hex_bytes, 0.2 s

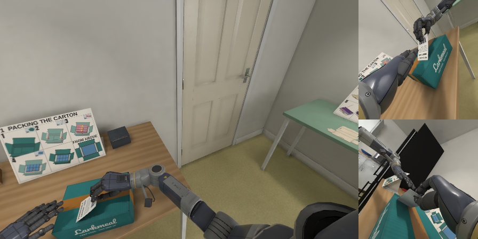R -308 568 290, -78 57 -23, -56 -82 -15, 0, tips 15 43 122, 22 52 124, 6 52 123, -10 43 56, -22 42 51. L -452 613 180, 18 93 33, -44 38 -81, 29, tips 55 -104 74, 27 -143 97, 5 -153 102, -18 -145 97, -40 -123 85. Base. Head -20 36. Camera 736, 0 58 81, 100 0 0

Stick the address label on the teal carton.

7F96EE87C800800800FFF8008008008008008008008008008008008008008008008777B1890800800800B3C800800800800800800800800800800800800800800800800800800800800
